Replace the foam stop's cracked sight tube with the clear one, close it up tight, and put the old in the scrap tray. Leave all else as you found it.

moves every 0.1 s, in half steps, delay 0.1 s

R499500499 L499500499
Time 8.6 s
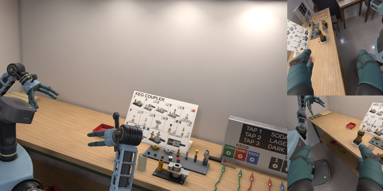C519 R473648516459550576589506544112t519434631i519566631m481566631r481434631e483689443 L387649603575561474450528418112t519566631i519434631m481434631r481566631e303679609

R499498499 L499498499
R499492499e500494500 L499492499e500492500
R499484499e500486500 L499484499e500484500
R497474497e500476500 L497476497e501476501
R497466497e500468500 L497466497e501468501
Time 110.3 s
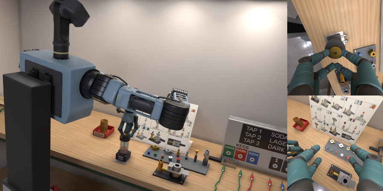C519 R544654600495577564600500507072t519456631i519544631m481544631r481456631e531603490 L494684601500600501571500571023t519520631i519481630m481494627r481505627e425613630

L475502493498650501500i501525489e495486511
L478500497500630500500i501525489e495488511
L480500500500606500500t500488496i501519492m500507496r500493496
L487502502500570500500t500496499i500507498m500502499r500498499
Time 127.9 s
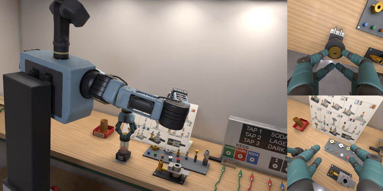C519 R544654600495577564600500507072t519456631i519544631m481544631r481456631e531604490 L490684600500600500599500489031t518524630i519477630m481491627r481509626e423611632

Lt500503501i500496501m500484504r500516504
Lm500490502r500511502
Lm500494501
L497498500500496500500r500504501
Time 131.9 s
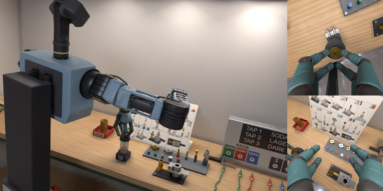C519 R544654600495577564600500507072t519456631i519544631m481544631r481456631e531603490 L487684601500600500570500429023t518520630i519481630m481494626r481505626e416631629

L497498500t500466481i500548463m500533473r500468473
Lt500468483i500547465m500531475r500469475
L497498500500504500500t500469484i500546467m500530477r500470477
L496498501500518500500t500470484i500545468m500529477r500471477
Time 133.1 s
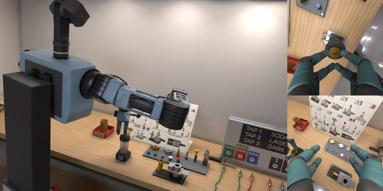C519 R544654600495577564600500507072t519456631i519544631m481544631r481456631e531603490 L486684605500600500486500401022t518519629i519481630m481495626r481504626e415626633

L510498520500656500500e512468509
L515498517500656500500
L517498513498658501500
L519498509498658501500i500542473m500526481
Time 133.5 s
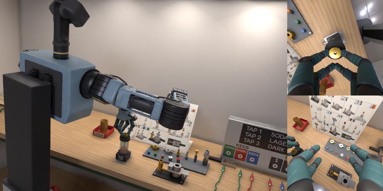C519 R544654600495577564600500507072t519456631i519544631m481544631r481456631e531604490 L488684608500600501418500443022t518519629i519481630m481495626r481505626e416621634

L521498505498658501500
L522498499500656500500t500473488i500541474r500475482e527476485
L521498495500656500500m500525482
L519498489500656500500
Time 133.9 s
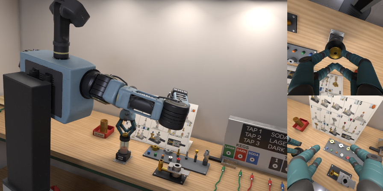C519 R544654600496577564600500507072t519456631i519544631m481544631r481456631e531603490 L492684609500600500405500531022t518519630i519481630m481495626r481505626e420617633

L517498485500658500500t501474488i500540475r500476483
L511498482500658500500i500539476m500524483r500476484
L509498478500658500500e519484486
L503498478500656500500t500475489i500539477m500523484r500477485
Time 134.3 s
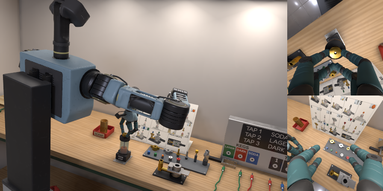C519 R544654600495577564600500507072t519456631i519544631m481544631r481456631e531603490 L495685607500600500449500586022t519520630i519481630m481495626r481505626e423616631

L499498476500656500500
L493498478500656500500
L489498478500658500500i500538478m500522485r500478485
L485498479500658500500e500490503
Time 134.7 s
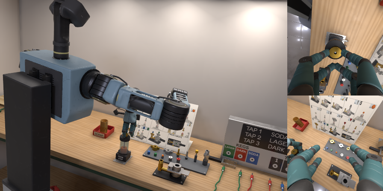C519 R544654600495577564600500507072t519456631i519544631m481544631r481456631e531603490 L495685603500600500528500596022t519520630i519481630m481495626r481505626e424614630

L481498481500656500500t499476490m500522486r500478486e501486504
L478498487500654500500i500537479e499484508
L476498491500648500500e497486510
L478498494500630500500t500477490m500521486r500479486
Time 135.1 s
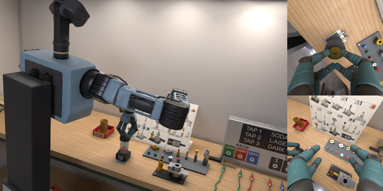C519 R544654600495577564600500507072t519456631i519544631m481544631r481456631e531603490 L493685601500600500589500545023t518520630i519481631m481495626r481505626e424612630

L482498496500606500500t500482493i500529486m500516490r500484490
L486498498500570500500t500494498i500510497m500506497r500494497
L492498499t500501500i500499500m500499500r500501500
Lt500503500i500497500m500497500r500503500
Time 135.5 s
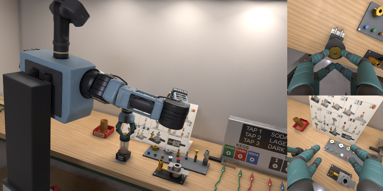C519 R544654600495577564600500507072t519456631i519544631m481544631r481456631e531603490 L490684600500600500600500493024t518520630i519480631m481494627r481505626e423611632

Lt500505500i500496500m500495500r500505500
L497498500500502500500t500510501i500492500m500484503r500516503
Lt500508501i500492500m500483504r500518504
Lt500503501i500496500m500485504r500516504
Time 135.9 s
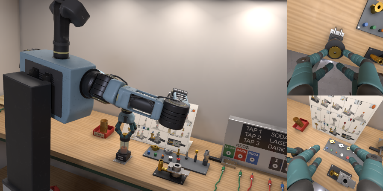C519 R544654600495577564600500507072t519456631i519544631m481544631r481456631e531603490 L490684600500600500599500489037t518527631i519474631m481485628r481514628e423611632

Lm500490502r500510502
Lr500506501
L497500500500496500500
L499500498500482500500m500498500
